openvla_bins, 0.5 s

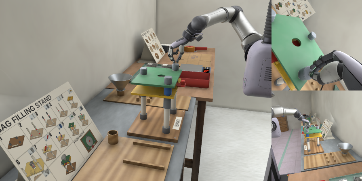R 196 -147 1232, 0 93 37, -99 -4 12, 2, tips 13 32 103, 20 47 105, 5 47 104, -9 34 55. Base. Camera 617, -1 -93 -37

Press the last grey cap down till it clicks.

127 142 133 128 128 128 17 128 126 129 129 130 129 128 130 129 128 128 128 128 128 128
